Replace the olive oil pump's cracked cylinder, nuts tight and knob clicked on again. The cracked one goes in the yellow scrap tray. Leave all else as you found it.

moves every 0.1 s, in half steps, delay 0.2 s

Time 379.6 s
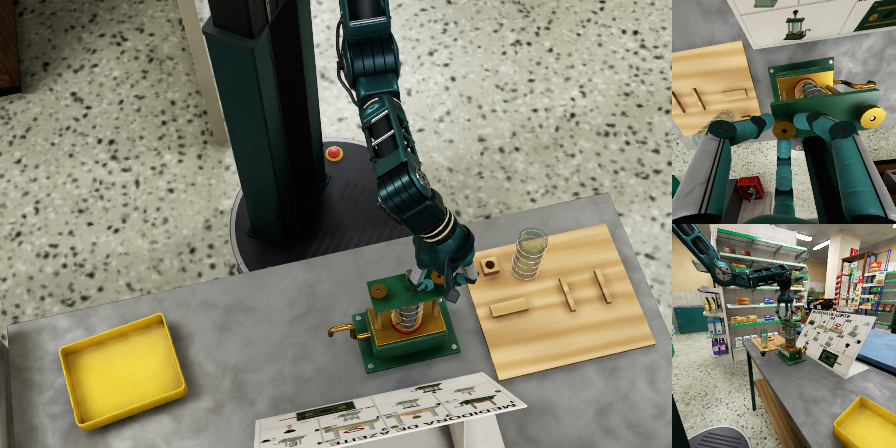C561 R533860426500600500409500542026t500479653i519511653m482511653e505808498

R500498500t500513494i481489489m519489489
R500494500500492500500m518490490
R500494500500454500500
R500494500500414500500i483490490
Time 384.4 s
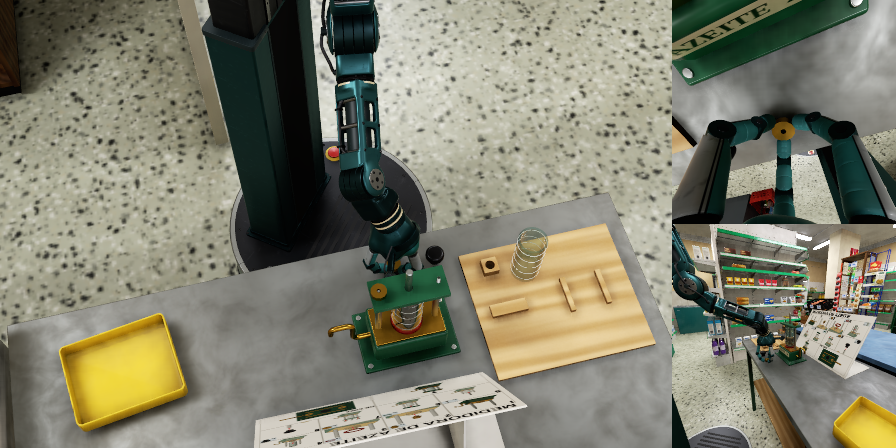C561 R515912459500600500420500559025t500479652i518510652m482510652e498820525

Rt500493500i506504500m494504500
hold
Rt500498501
Rt500499501
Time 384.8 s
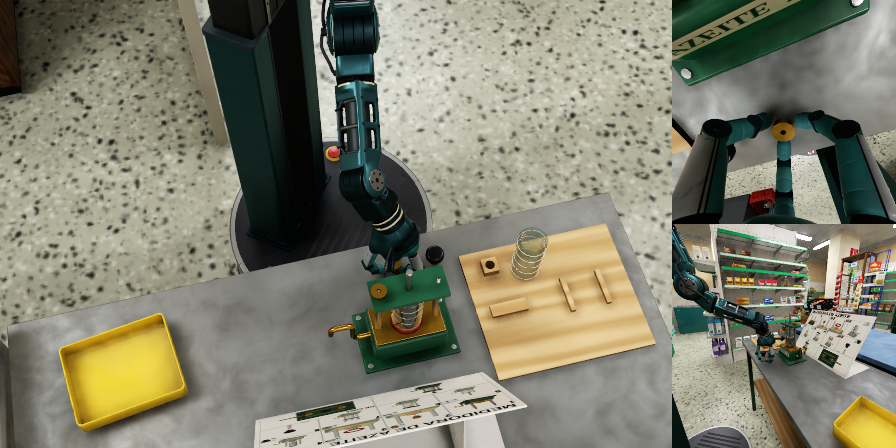C561 R515913459500600500420500559037t500473652i523513652m477513652e498820525

hold
hold
R500474500
R500444500
R500416500
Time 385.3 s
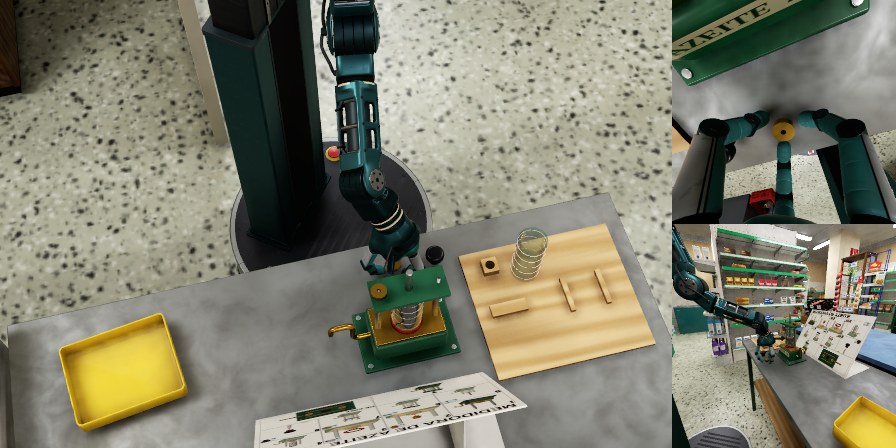C561 R516911458500600500420500559041t500471653i525514652m475514652e498821527

R501402501
R501392501
R500390500
R499390499
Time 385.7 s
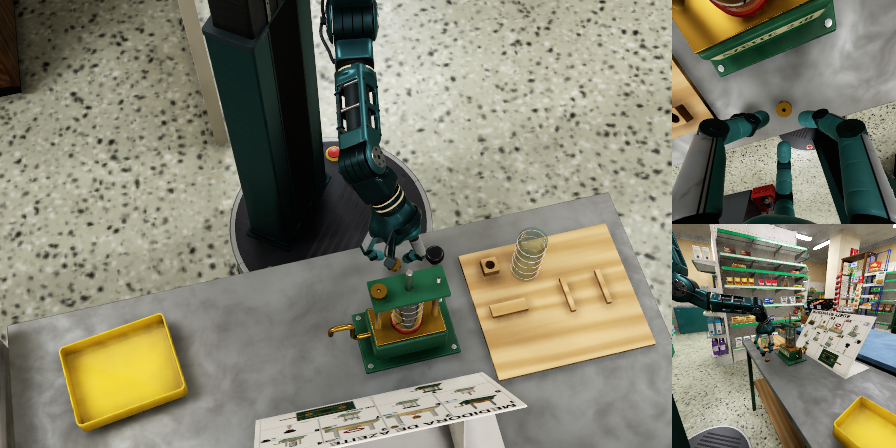C561 R516891459500600499420501559041t500471653i525514652m475514652e497822534

R499392499503502500500
R500392494503504500500
R498392487501508501500
R495396470501514501500
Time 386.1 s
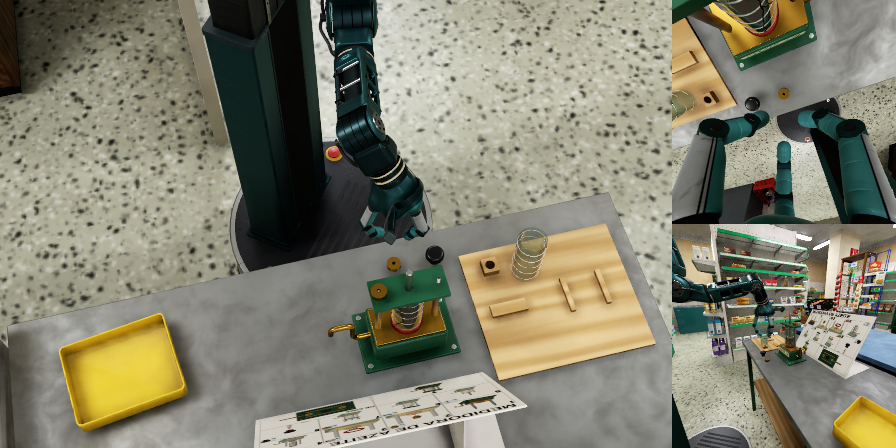C561 R515868458500600500420500561041t500471653i525514652m475514652e497822534

R491404456501522499500
R489424441501530499500
R486448433501534501500
R485470428501536501500
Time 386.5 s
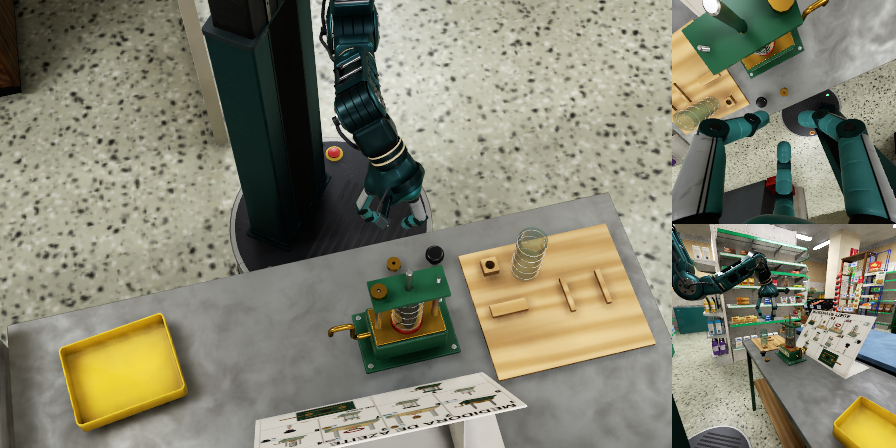C561 R514848450501600500431501572041t500471653i525514652m475514652e498820522

R485484428500538500500
R485494428499538501500
R485500428499538501500
R487510428497536500500
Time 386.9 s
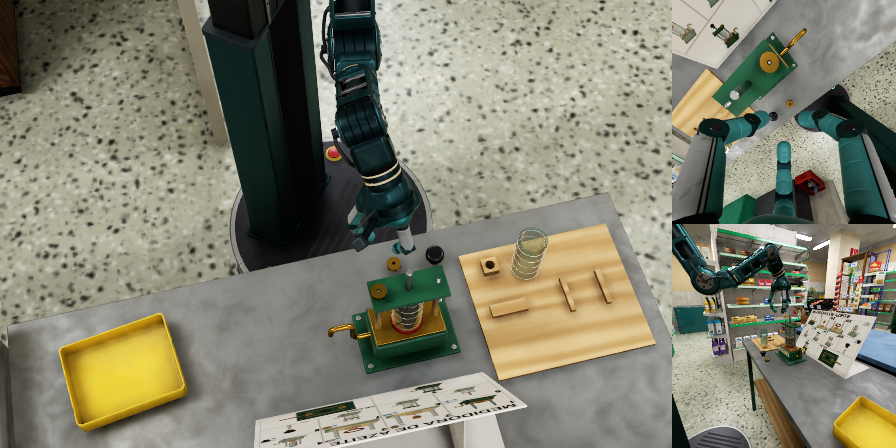C561 R511844437500600501450500586041t500471653i525514652m475514652e499816512

R486522433497534500500
R490544452499526501500
R495562473499514501500
R500562492
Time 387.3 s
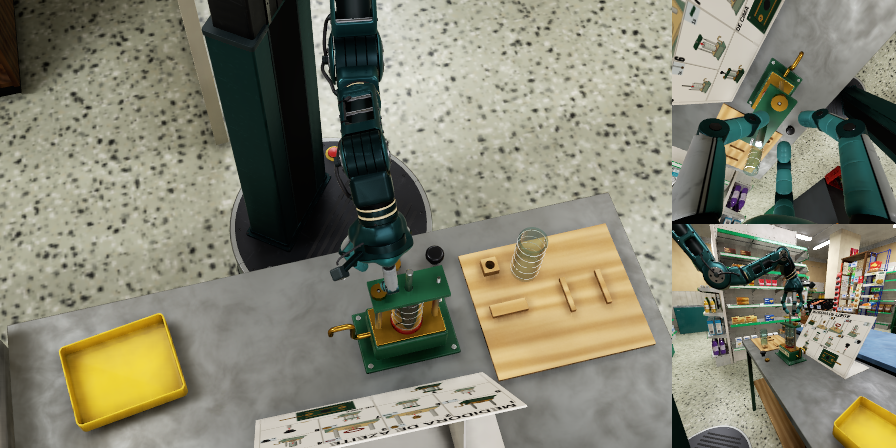C561 R508849421500600501475499597041t500471653i525514652m475514652e499810501

R500548500
R500534503
R500526503
R501516501
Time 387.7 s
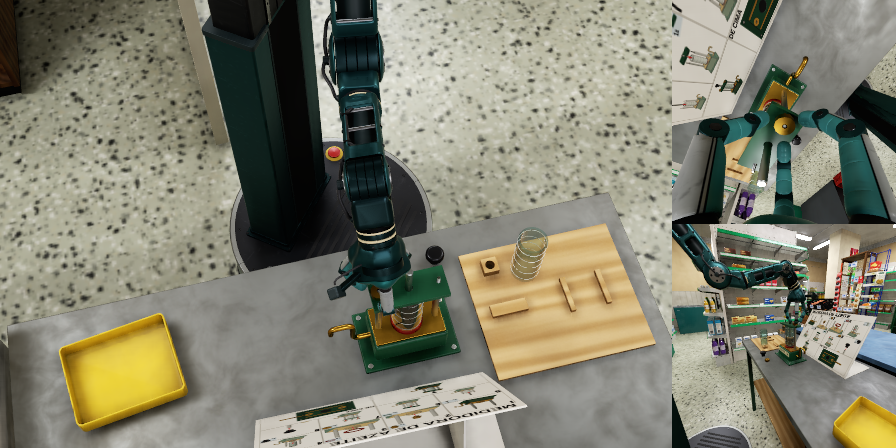C561 R508859420500600500477500597041t500471653i525514652m475514652e500811502

hold
R500502500m499500501
hold
R500502500500502500500t500503500i498499500m501500501
Rt500505500i496498501m503498501
Rt500505500i496498500
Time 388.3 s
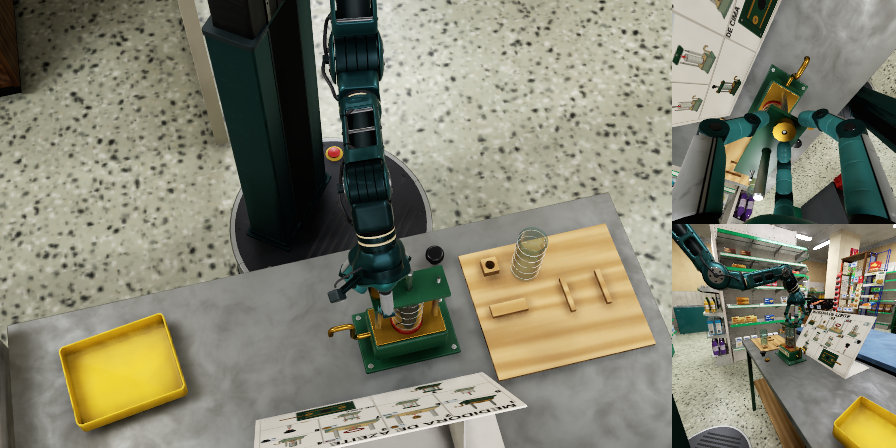C561 R508861420500600500477500597040t500471653i525514652m476514652e500811503

Rt500503499i497498499m504498499
Rt500507498i492496497m509495497
Rt500501500i499500500m502499500
Rt500499501
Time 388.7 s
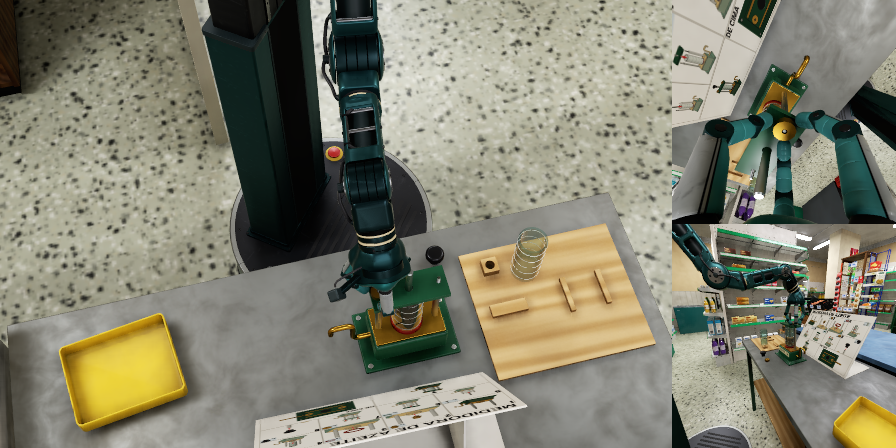C561 R508861420500600500477500597033t500476652i521512652m478513653e500811503

Rt500500501i503502501m497502501
Rt500503501
R500502500500492500500
R500502503501454501500t500505500
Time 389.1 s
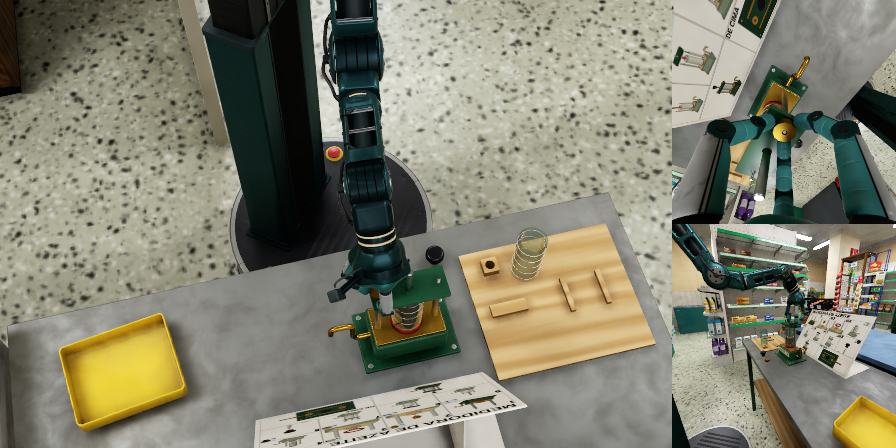C561 R508861420500600500477500597028t500478652i520511652m481511652e500811503

R500504503503412500500t500504498i494496498m506496498
R500504503501390499500t500514493i481489491m519489491
R500504503501384499500t500522487i471483482m529483482
R500502503501384499500t500524486i472484481m529483480
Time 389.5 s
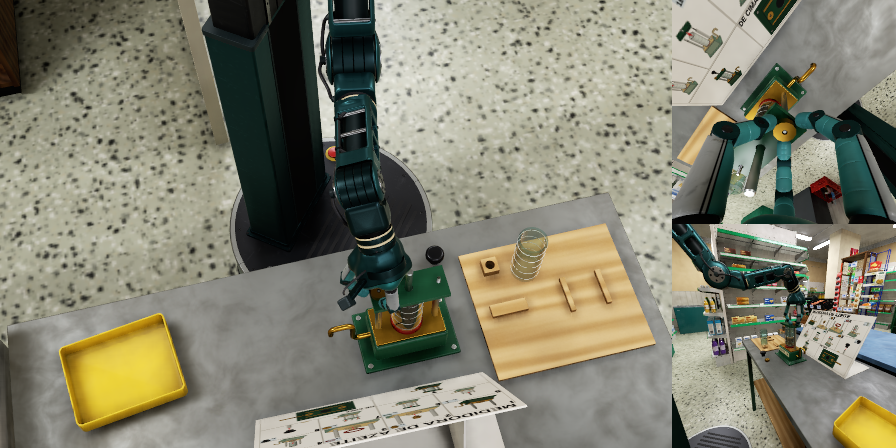C561 R508861420499600500449500586027t500482653i520512652m480512652e498810501

R500502503501392499500
R500500503501430499500
Ri474485482
hold
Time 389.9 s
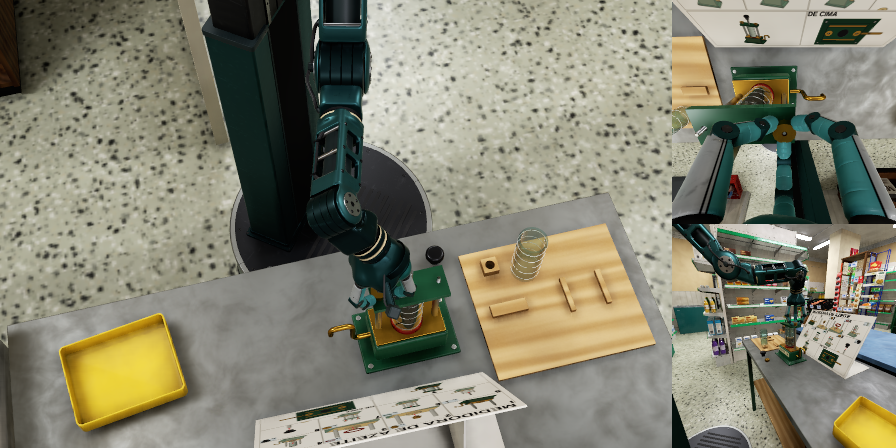C561 R508861420500600499401500515020t500483651i516509651m482510651e494800488

hold
R497500503500500500500t500512494i486492492m515491492
Rt500501500i499500500m501500500
Rt500499500i501500500m499500500
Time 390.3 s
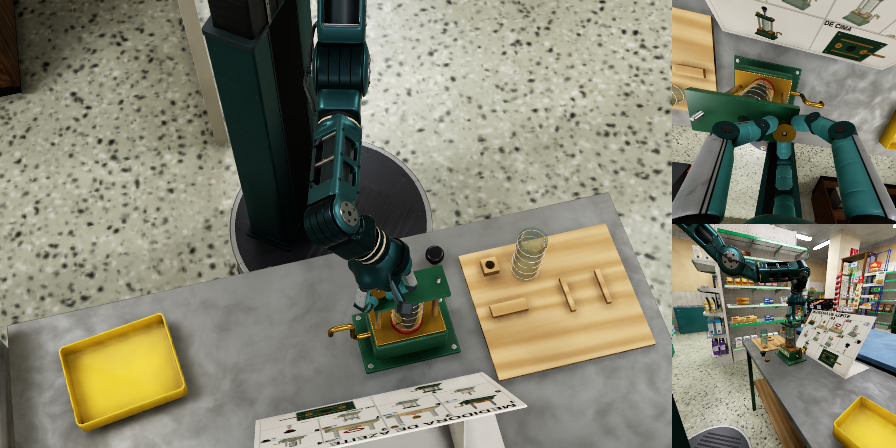C561 R508861420500600500401500510020t500483651i516509651m483510651e494800488

Rt500499500i501501500m499501500
Rt500499499i501501499m499501499
Rt500498500i502501500m498501500
Rt500493500i505503500m495503500
Rt500491501i505503501m496502501
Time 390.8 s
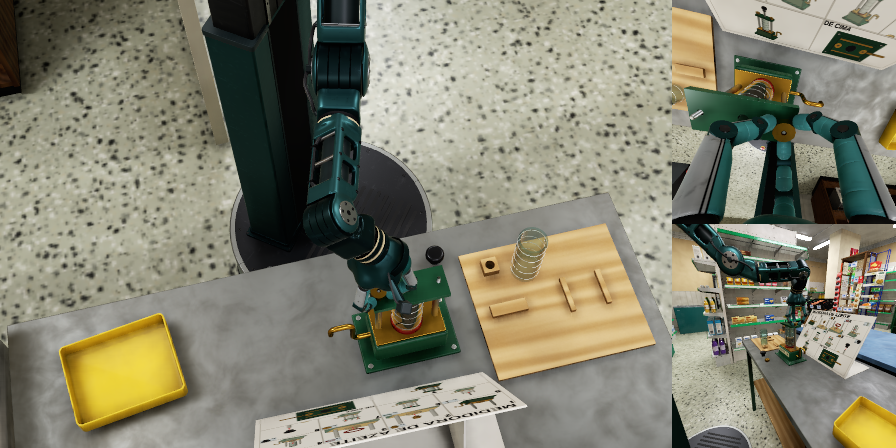C561 R508861420500600500401500510026t500480651i518511651m481511651e494800488

Rt500490501
Rt500493501i502501501m498501501
Rt500501500i499499500m501499500
R500500500500502500500t500509498i491495497m508495497
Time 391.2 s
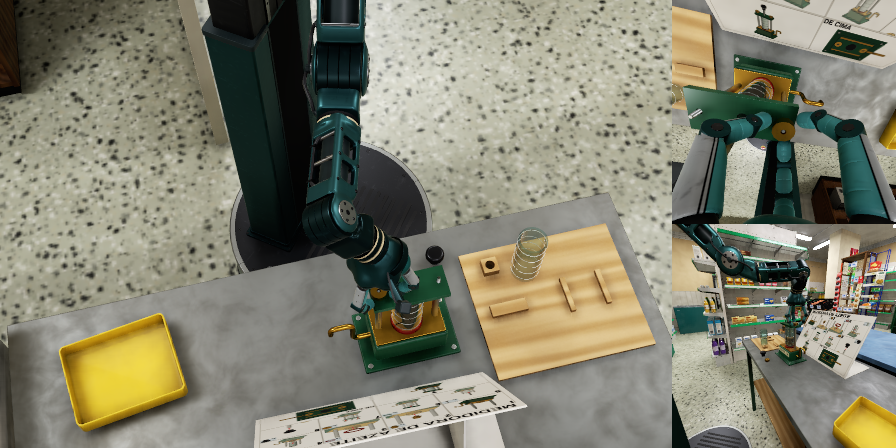C561 R508861420500600500401500510037t500473652i523513651m477513652e494800488

Rt500515495i484491493m515491493
R500500500500500500500t500515495i483490492m517490492
R500498500500522500500t500495503i505503503m494504504
R500500500500500500500t500493503i507504503m492505504
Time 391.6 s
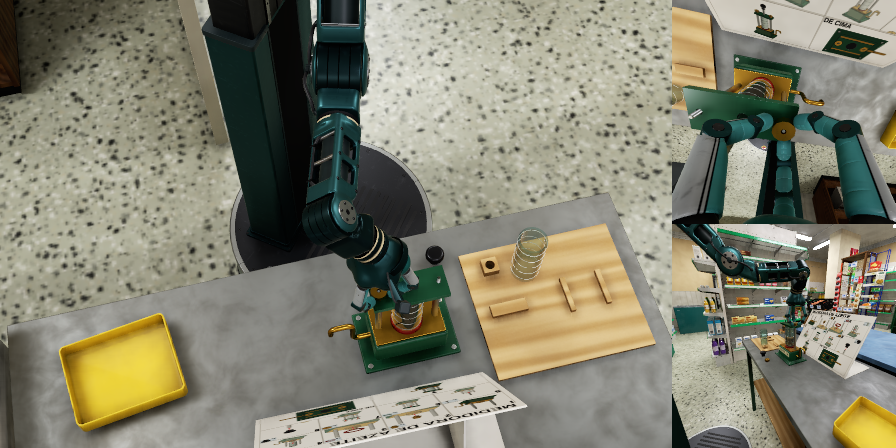C561 R508862420500600500401500511024t500479650i517510650m483510649e494800488

Rt500493503i508505504m491505504
Rt500494502i504502502m495503502
Ri501500500m496502501
Ri499499499
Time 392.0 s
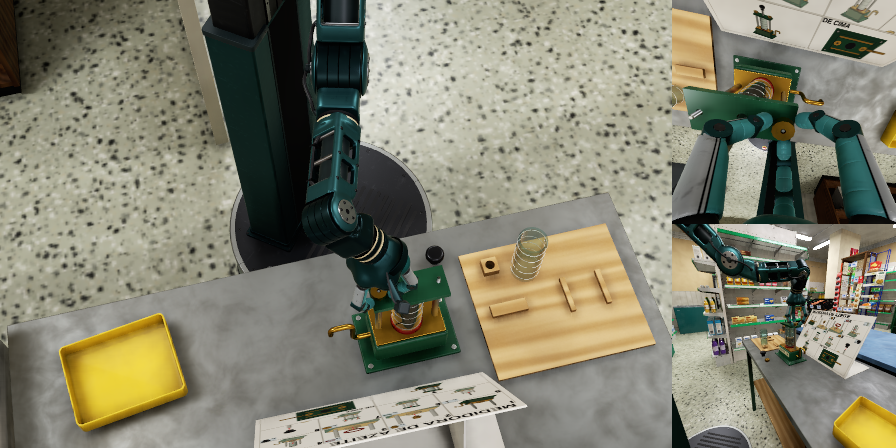C561 R508861420500600500401500511035t500475652i523513653m478512652e493800488

R501502501500504500500t500496501i500500499m496502501
R501502501500514500500m496502501
R503502500500526500500
R503502500500534500500
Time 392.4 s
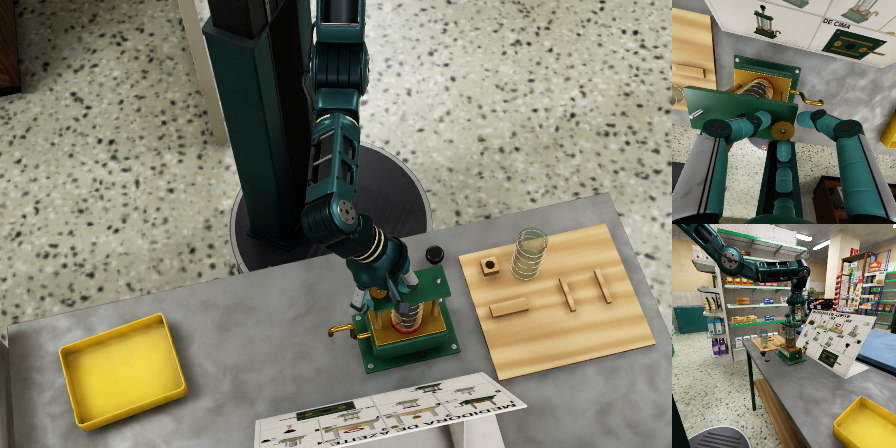C561 R508861420500600500401500513038t500472653i523513652m476514653e494801489

R501502501500536500500t500499500
R500502500499538501500m501500500
R500502500500540503500t500500499m502499499
R500502500500540500500t500501499
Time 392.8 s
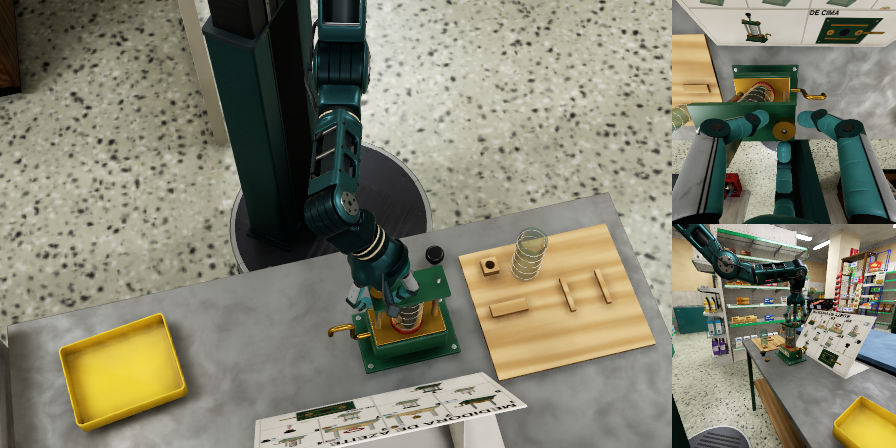C561 R508861420501600500407501536042t500470653i524514652m474515653e494805493

R500502500500538500500
R501500499500538500500m502499499
R501500499500538500500
R501500499499538501500t500501500m503498499
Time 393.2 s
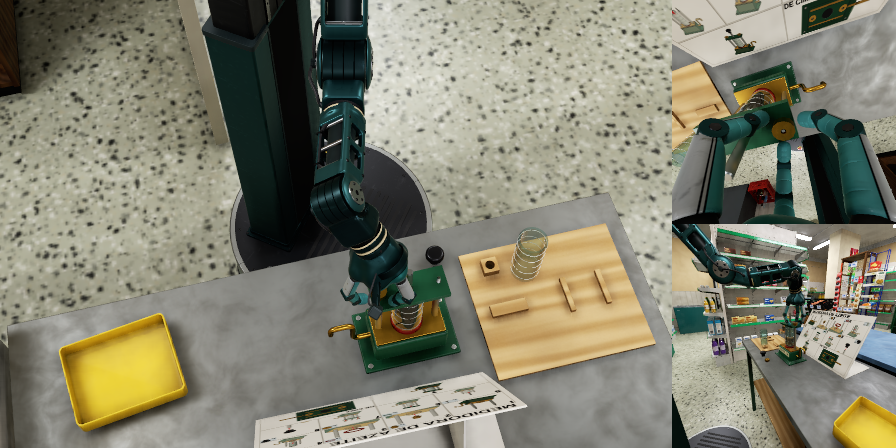C561 R508861421500600500419500558041t500471652i524514652m474515653e495807497

R503500497499538501500i501501500
R501500496499540501500m505497498
R503500494500540500500m507496498
R504500493500540500500t500499500m509495497
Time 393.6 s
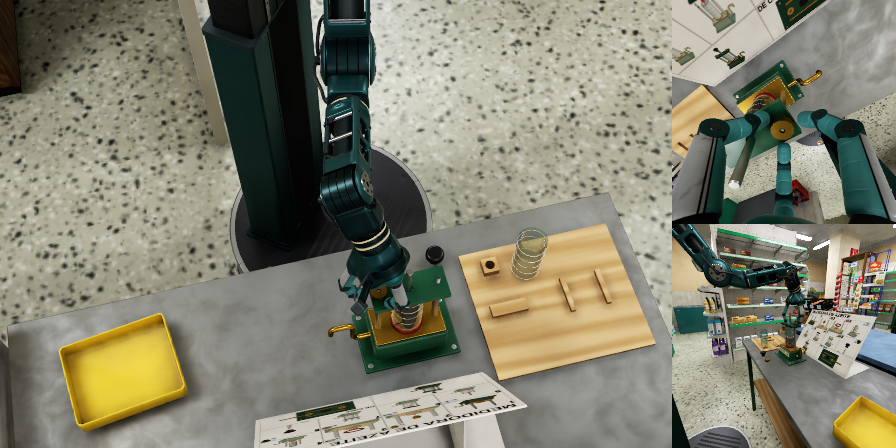C561 R507861421500600500440500580043t500472652i524514652m471517654e497810501

R505500491497540500500
R505500488497540500500m511494496
R507500487497536500500t500499501m513493496
R508500483497524500500t500502500i497498499m510494496
